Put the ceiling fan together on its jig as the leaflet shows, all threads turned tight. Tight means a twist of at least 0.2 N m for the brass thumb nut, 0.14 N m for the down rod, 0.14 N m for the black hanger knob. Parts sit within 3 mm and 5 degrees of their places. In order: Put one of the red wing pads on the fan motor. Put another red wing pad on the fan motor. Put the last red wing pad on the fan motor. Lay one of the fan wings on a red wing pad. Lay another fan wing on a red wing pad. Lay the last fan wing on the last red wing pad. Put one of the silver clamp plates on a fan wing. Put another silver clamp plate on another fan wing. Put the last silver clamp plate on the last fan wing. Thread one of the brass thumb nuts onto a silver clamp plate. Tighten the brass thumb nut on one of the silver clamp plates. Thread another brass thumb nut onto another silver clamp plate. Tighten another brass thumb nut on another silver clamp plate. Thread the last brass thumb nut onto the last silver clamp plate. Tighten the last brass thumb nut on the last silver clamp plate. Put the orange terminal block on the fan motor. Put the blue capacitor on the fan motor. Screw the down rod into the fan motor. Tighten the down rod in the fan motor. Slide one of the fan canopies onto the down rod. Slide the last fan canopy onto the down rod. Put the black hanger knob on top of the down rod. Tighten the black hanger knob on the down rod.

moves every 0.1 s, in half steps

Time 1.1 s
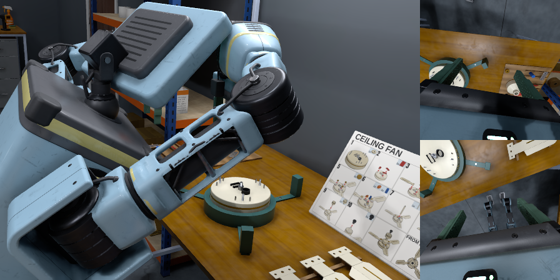C520 R516581491500600500539500408110e526543417 L460601579501600500460501592110e385563586

hold
R500496500 L500496500
R500486500e508506506 L500486500e497482497
R498474499e513506510 L498474499e494464493
R498462499501500498500e509494510 L500462500e493450490
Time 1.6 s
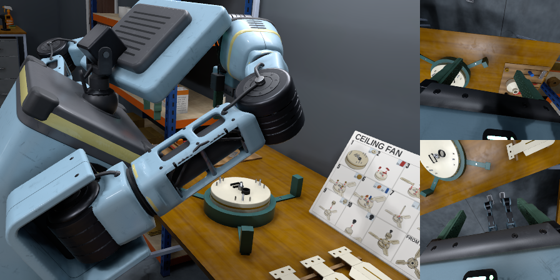C520 R516576491500600500539500408110e527544418 L460596578501600500461501592110e384559585

R498452499e502484510 L500454500501500498500e496444489
R498450499e500478509 L500450500e495442491
R500452500e499472506 L498452499e495442491
R500456500e497468503 L500456500e497444492
R500458500e495466502 L500458500e497446492
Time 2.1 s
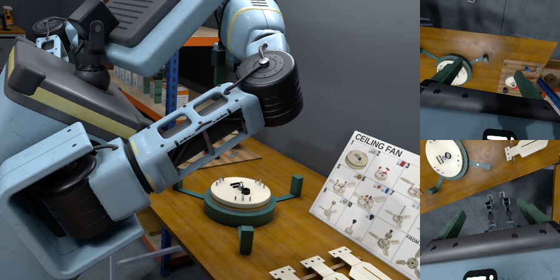C520 R515563491501600500539500408110e527537420 L460583579502600500461501592110e383544582

R500462500e495468502 L498460499e496448494
R498456499501500498500e493464501 L498456499e494444493
R498452499e491460500 L500454500501500498500e495440491
R498454499e489460500 L501456498e495440491
R500460500e489462500 L499460497e495440491
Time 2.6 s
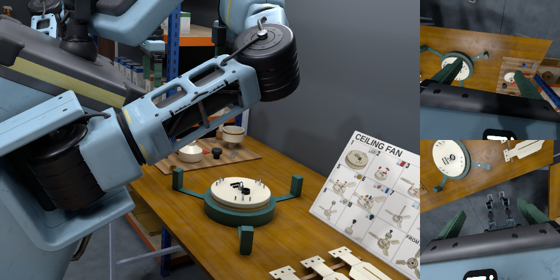C520 R515550491502600501539500408110e524527421 L459571578503600501461501592110e382528580

R500458500e486460498 L498458499e496436489
R500454500e483458499 L500454500e497434488
R500460500e481462498 L500460500e497438488
R500466500e481464498 L500464500e499440488
R502468501e477466498 L502468501e501438487
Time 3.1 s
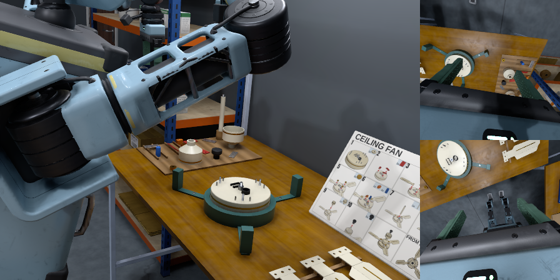C520 R515539491502600501539500408110e520516420 L459559578503600501460500592110e381511577

R504478502499500502500e475470498 L502478501499500502500e504438486
R505496502e482488501 L502492501498500504500e509460491
R507508503499500502500e496506505 L504504502e510486498
R504508502499500502500 L504506502
hold
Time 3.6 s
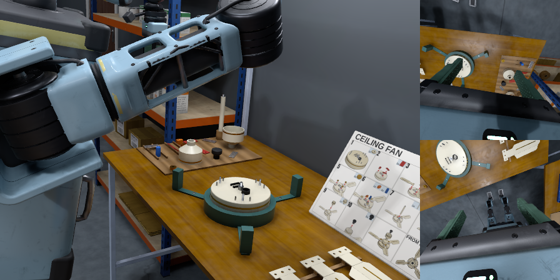C520 R516539491499600500539500408110e516514421 L460559579500600500460500592110e383502575

hold
hold
hold
R502498501 L498500505
L489504515
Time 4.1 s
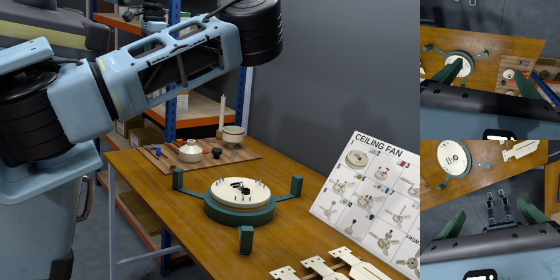C520 R516539491500600500539500408110e516513420 L460559579501600500460500592110e382502575

L477508522
L468514532501500498500
L463522538
L458530540501502498500e459550513
L459540539498506499500
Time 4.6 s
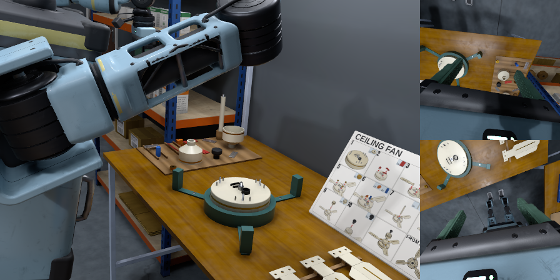C520 R516538491500600500539500408110e516513420 L450565589502600500462501592110e374512578

L461550533498508499500
L469560526498510499500
L481564518497516501500e486586516
L495566506497520501500e498590514
L508568497497522501500e511592516
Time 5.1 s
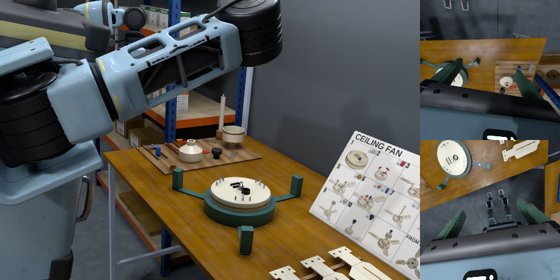C520 R516538491500600500539500408110e516514420 L445583593502600496475504597110e368535583

L518560488500524500500e521584512
L528558482499526502500e533580510
L538546478502528501500e538570508
L546536475504528500500e545558507
L543530473504526500500e544546504
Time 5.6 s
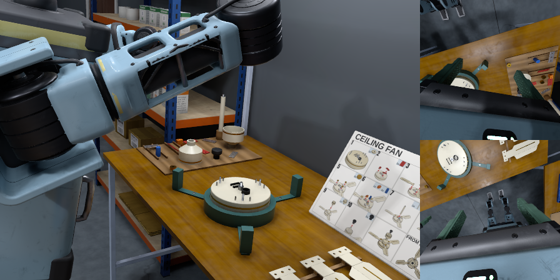C520 R516538491500600500539500408110e516513420 L454596588500600497500503600110e377555585

L537520477504522500500e539536502
L530514483504516500500e532526501
L522508486503512499500e522516501
L512504492e513508501
hold
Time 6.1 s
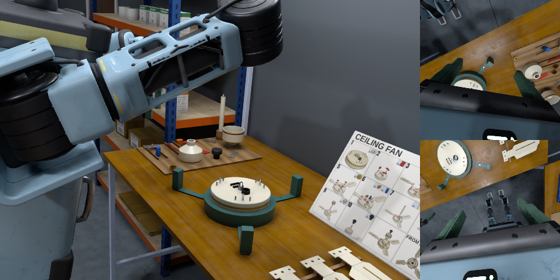C520 R516538491500600500539500408110e516513421 L460599584500600500512500599110e385561586

L500502500500500500500
hold
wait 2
B503503500
B508507499
B514512498
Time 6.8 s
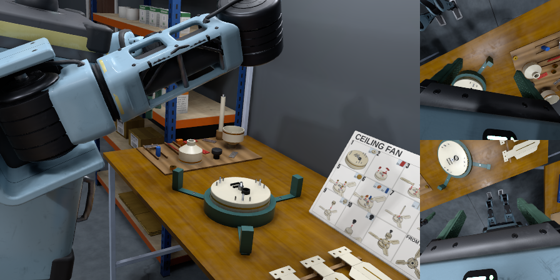C520 R516538492500600500539500408110e517513422 L461599585500600500512500599110e386561588

B520516498
B525520498
B528524498
B532527497
B536530496
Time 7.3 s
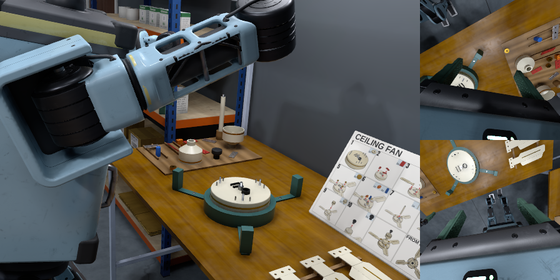C520 R525538508500600500538500407110e525513437 L470599601500600500513500599110e395561604

B539533496
B542535496
B543536496
B544537496
B544537496
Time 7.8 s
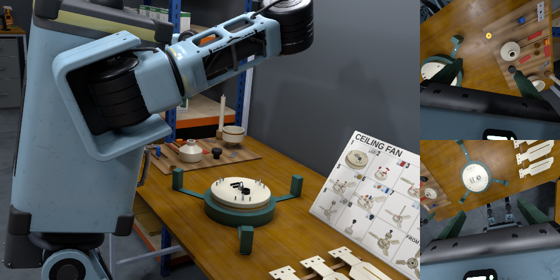C520 R540538533500600500536500407110e539513462 L487599627500600500514500599110e411561631

B544537495
B543535495
B541534496
L499498497 B538532497
B535530497
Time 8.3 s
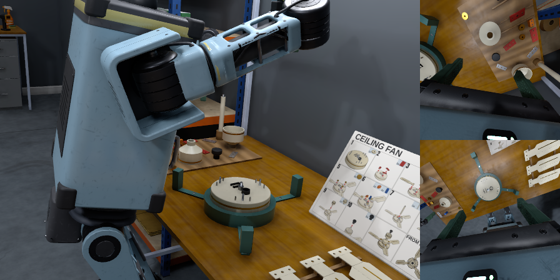C520 R555538558500600500535500406110e552513487 L503599653500600500516500599110e428561657

B531527497
B527523497
B523519498
B518514498
B513510499
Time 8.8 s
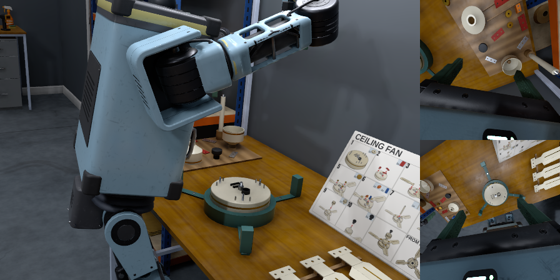C520 R565538573500600500534500406110e561513502 L514599669500600500517500599110e438561674

B507506499
hold
hold
hold
hold
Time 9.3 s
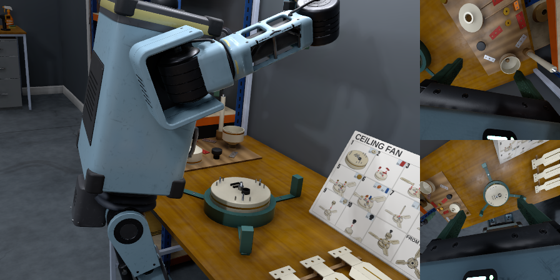C520 R565538574500600500534500406110e562513504 L514599670500600500517500599110e440561676

hold
hold
hold
hold
L483522503500492500497
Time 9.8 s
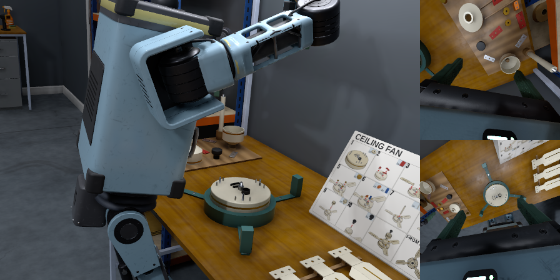C520 R565538574500600500534500406110e562513504 L515599670500600500517500599110e440561676

L466548507499484502491
L449566510500476504500
L440576512500472509495
L435582513499470513500
L435582513499470517495
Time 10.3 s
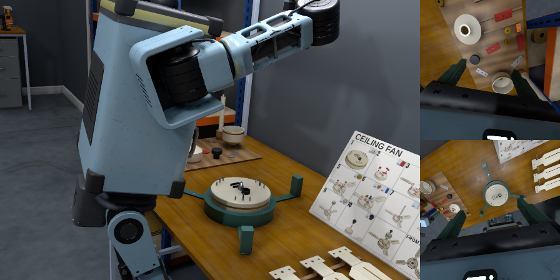C520 R565538575500600500534500406110e562513504 L501617673494600499495500600096e428553675

L435582513497470521500
L433582512496470524495
L433582512493470530500
L432580509492470533495
L433578507488472536500
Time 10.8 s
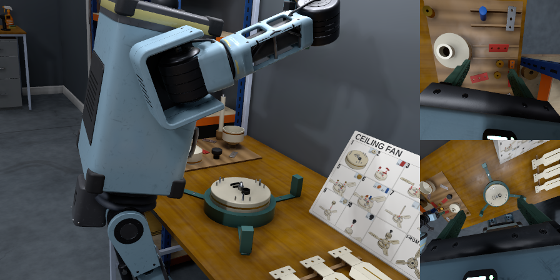C520 R565538575500600500534500406110e562513504 L483640676470595489466500594081e428559675

L436574506486474537497
L446562504485476533500
L461546504487482525500
L479524502494492513500
L494506499498498504500
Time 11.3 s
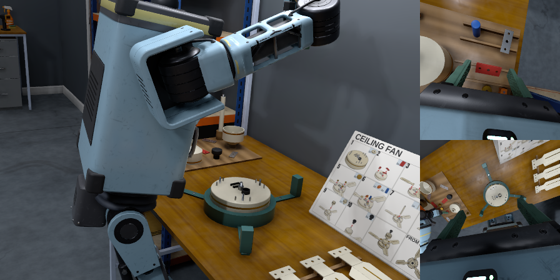C520 R566538575500600500534500406110e562513504 L470654678451582471449500586078e432572672

hold
hold
L502520501
L504540502502500501500
L503542499
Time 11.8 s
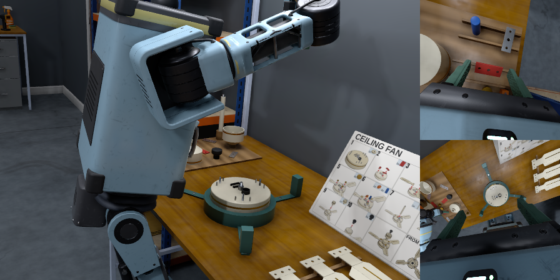C520 R565538575500600500534500406110e562513504 L470658678451582471449500586078e434576671

L502532501
L500518500
L500506500
hold
L500500500500500500472
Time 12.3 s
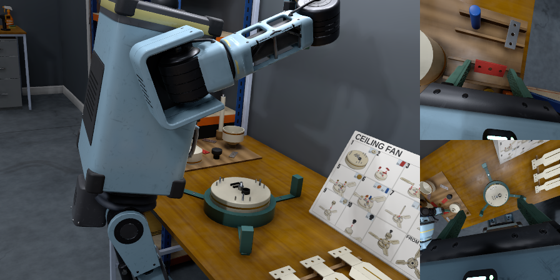C520 R565538575500600500534500406110e562513504 L470663678450582472449499586077e435579670

hold
L500500500
hold
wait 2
L502470501501500498500
L503440499502500495500
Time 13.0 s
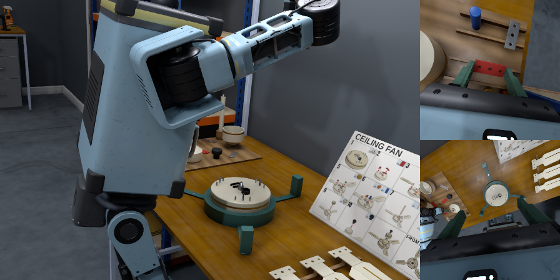C520 R566538575500600500534500406110e562513504 L470660678451582472449499586063e434577671

L510418487505500489500
L519414471508500486500
L536422453510500483500
L548438436509500480500
L556454424509500480500
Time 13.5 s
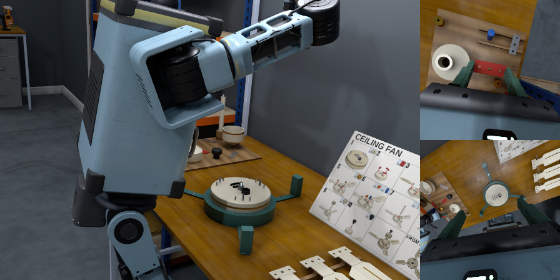C520 R565538575500600500534500406110e562513504 L478640668463591479450499586063e427560674

L560468419511498481500
L562480416510498483500
L562488414507500484500e530546496
L562494414507500484500
L562498414507500485500
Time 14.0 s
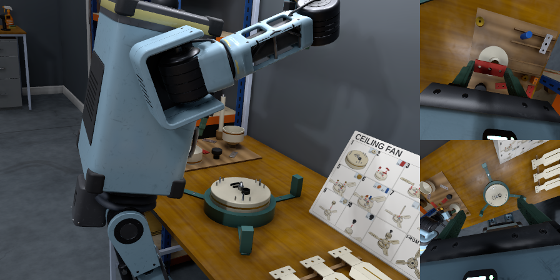C520 R565538575500600500534500406110e562513504 L495634645479597488449499586063e433569673

L562502414506500487500
L562502414506498487500
L562504414506498487500
L561504413505500489500
L561504413504500491500e586550460
